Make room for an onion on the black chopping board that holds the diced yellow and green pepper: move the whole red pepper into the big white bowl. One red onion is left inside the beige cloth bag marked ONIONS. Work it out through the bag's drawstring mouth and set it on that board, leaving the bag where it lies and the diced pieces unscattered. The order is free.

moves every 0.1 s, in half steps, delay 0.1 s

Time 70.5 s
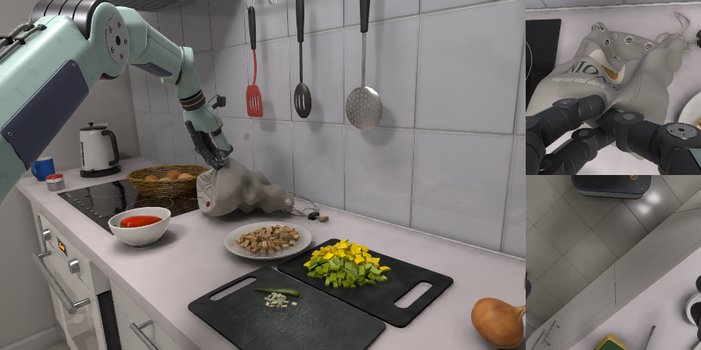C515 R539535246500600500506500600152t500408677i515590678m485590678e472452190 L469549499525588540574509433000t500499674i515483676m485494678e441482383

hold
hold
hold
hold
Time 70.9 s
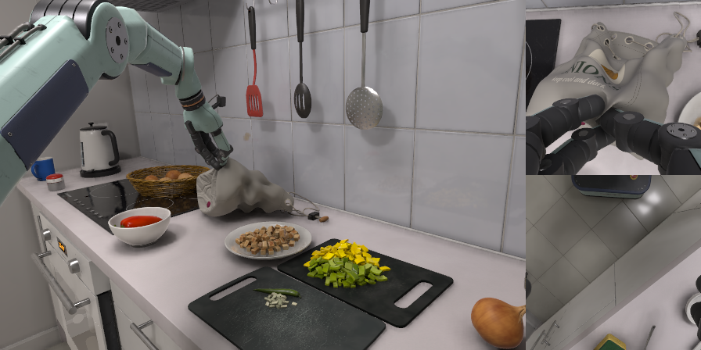C515 R539535246500600500506500600152t500408677i515590678m485590678e472452190 L469549499525588540574509433000t500499674i515483676m485494678e441482383

hold
hold
hold
hold
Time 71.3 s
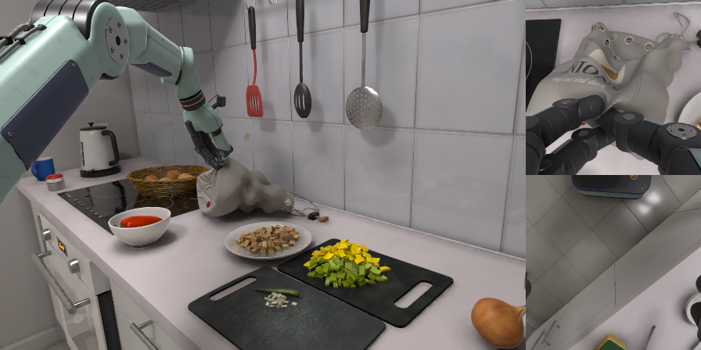C515 R539535246500600500506500600152t500408677i515590678m485590678e472452190 L469549499525588540574509433000t500499674i515483676m485494678e441482383

hold
hold
L487498488498500501500
L472496477
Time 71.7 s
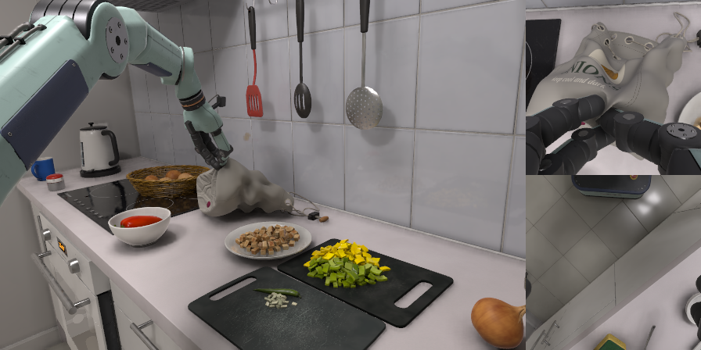C515 R539535246500600500506500600152t500408677i515590678m485590678e472452190 L469549499525588540574509433000t500499674i515483676m485494678e441482383

L455494462497500503500
L443492453495500504500
L440482457495500504500
L445470470494500502500
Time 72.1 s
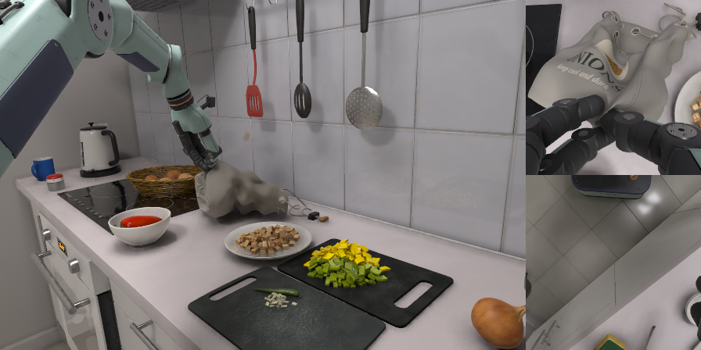C515 R539535246500600500506500600152t500408677i515590678m485590678e472452190 L461549492523590538574509433000t500499674i515483676m485494678e437473378

L470456495
L493448520t500480488i500516494m500520490
L509450533t500478485i500518492m500522488
L515452537
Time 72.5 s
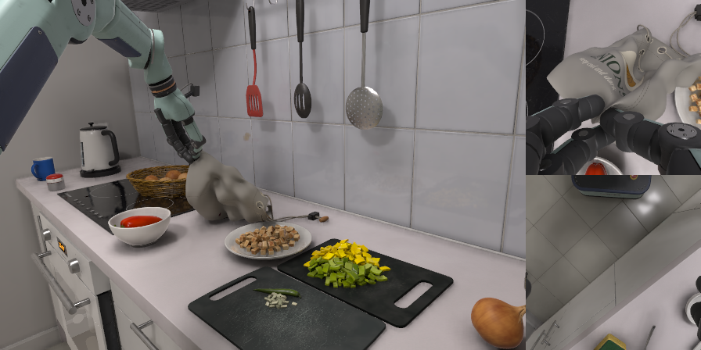C515 R539535246500600500506500600152t500408677i515590678m485590678e472452190 L453540490522591536574508433000t500499674i515483676m485494678e435471376

L513458534
L510466526502500499500i500518493
L506480515
hold
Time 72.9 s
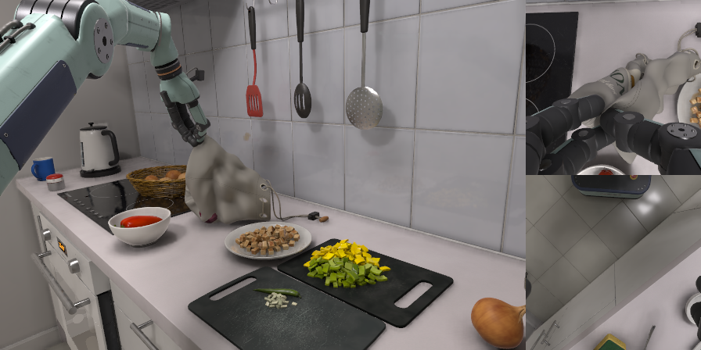C515 R539535246500600500506500600152t500408677i515590678m485590678e472452190 L456532497522591535573508433000t500499674i515483676m485494678e436482384

hold
hold
hold
L500498500
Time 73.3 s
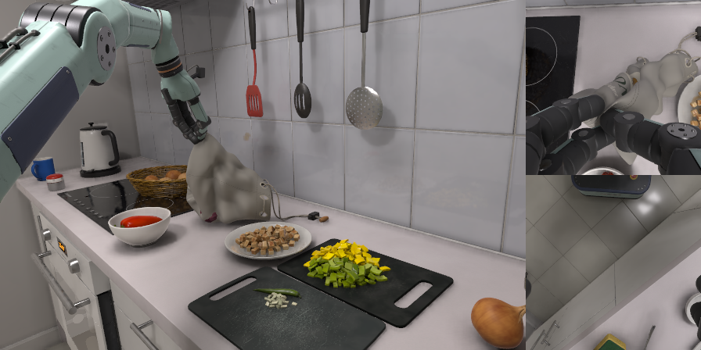C515 R539535246500600500506500600152t500408677i515590678m485590678e472452190 L456531497522591536573509433000t500499674i515483676m485494678e436483385

hold
hold
hold
hold
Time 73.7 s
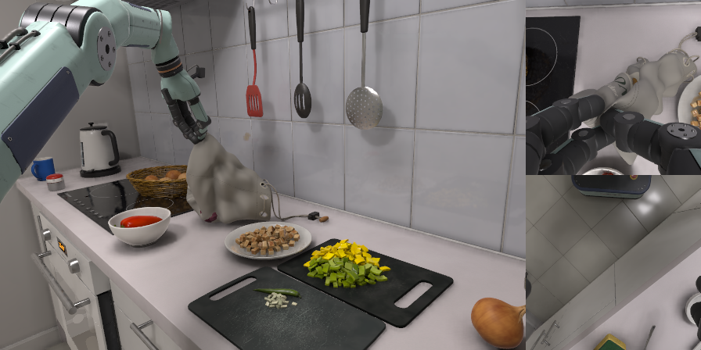C515 R539535246500600500506500600152t500408677i515590678m485590678e472452190 L456531497522591536573509433000t500499674i515483676m485494678e436483385

hold
L497512503500498500500
L492528507500494500500
L487546511498488501500
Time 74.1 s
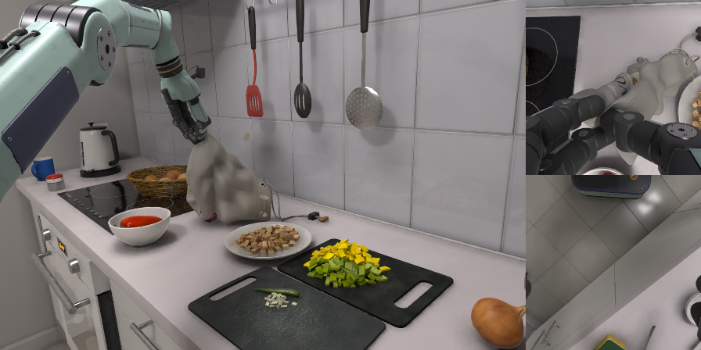C515 R539535246500600500506500600152t500408677i515590678m485590678e472452190 L456532498522591536574509433000t500499674i515483676m485494678e436483385

L486556514498484501500
L489566515500482500500
L494568513503482501500t500480487i500516493m500521489
L513564501503484501500t500484491i500512496m500517492
